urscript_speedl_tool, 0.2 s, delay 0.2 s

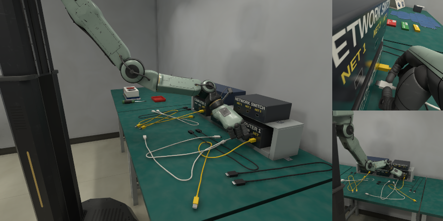R 321 368 751, 42 90 6, 18 -2 -98, 2, tips 22 41 129, 25 70 132, 8 54 76, -14 52 67. Base. Camera 1211, -1 30 95, 100 2 0

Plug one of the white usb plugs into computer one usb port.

speedl(in_tool([0.015, -0.003, 0.010, 0.00, 0.00, 0.00]), a=5)
rq_move(255)
set_thumb([0.000, 0.000, 0.000])
set_index([0.000, 0.000, 0.000])
set_middle([0.000, 0.000, 0.000])
set_ring([0.000, 0.000, 0.000])
set_base([0.000, 0.000, 0.00])
